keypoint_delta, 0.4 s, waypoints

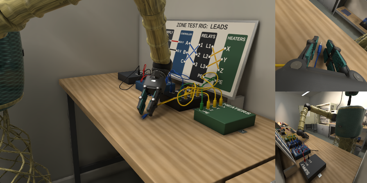R 33 343 862, -34 61 -71, -90 0 43, 28. Base. Camera 1230, 0 30 95, 100 0 0

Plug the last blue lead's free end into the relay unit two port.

R498508497496500501504500497 B500500500
